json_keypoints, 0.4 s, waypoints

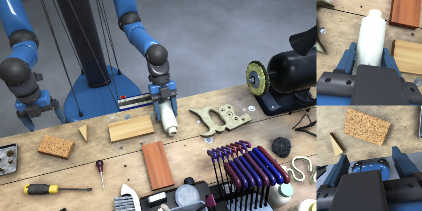R 641 -132 92, 21 3 -98, 1 -100 -3, 94. L 683 281 37, 64 0 -77, 1 -100 0, 54. Camera 1134 128 837, -52 14 -84, 26 97 0
{"right": {"points": [616.1, -136.1, 209.4, 641.1, -75.3, 93.9, 641.7, -189.2, 90.4]}, "left": {"points": [606.6, 280.8, 129.2, 683.6, 244.1, 37.0, 683.1, 318.5, 37.0]}}

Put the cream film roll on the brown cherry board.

{"right": {"points": [616.5, -136.2, 209.8, 640.7, -75.4, 94.2, 641.3, -189.3, 90.6]}, "left": {"points": [664.9, 253.0, 165.7, 741.9, 221.3, 73.5, 741.5, 285.8, 73.5]}}
